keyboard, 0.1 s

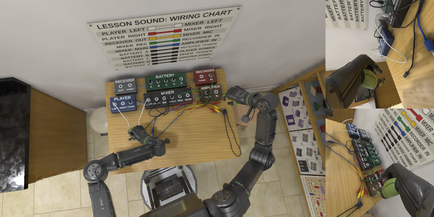R 329 891 232, -1 100 -1, -74 0 68, 6, tips 15 32 124, 16 62 125, 6 44 74, -10 40 66, -22 39 60. L -175 1022 65, -69 70 -19, 28 3 -96, 7, tips 15 -31 125, 15 -62 126, 6 -44 75, -10 -40 66, -21 -39 60. Base. Camera 1965, 0 98 21, 100 0 0

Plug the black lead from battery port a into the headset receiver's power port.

L> d2 f14 q1 j2
